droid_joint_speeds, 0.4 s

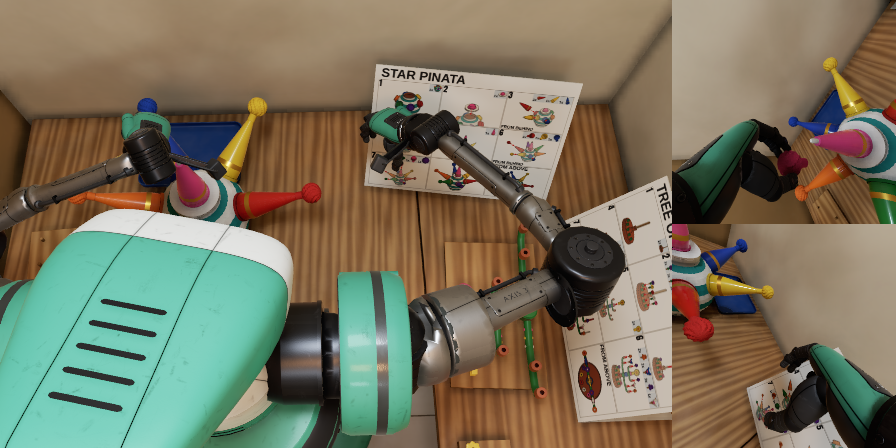R joints 68 72 -86 106 77 -38 1, 475 -262 232, 0 -1 -100, 82 57 0, 70, tips 15 5 125, 23 89 126, 6 89 125, -10 40 66, -21 39 60. L joints 58 43 -62 131 29 -115 50, 403 163 358, 0 44 -90, -100 5 3, 29, tips 16 -25 124, 23 -69 125, 6 -69 125, -10 -42 56, -22 -42 51. Torso joints 396. Base. Camera -131 -160 1312, 38 0 -92, -2 -100 0

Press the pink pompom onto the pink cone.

[0.00, 0.00, 0.00, 0.00, 0.00, -0.01, 0.01, 0.27, 0.000, 0.000, 0.000, 0.000, 0.000, 0.000, 0.000, 0.000, 0.000, 0.000, 0.000, 0.000, 0.000, 0.000, 0.000, 0.56, -0.13, -0.29, -0.02, 0.36, 0.16, -0.08, 0.85, -0.003, 0.001, 0.001, 0.000, 0.000, 0.000, 0.000, 0.000, 0.000, -0.002, -0.002, 0.000, 0.000, 0.000, 0.000, -0.001, 0.000, 0.000, 0.000]
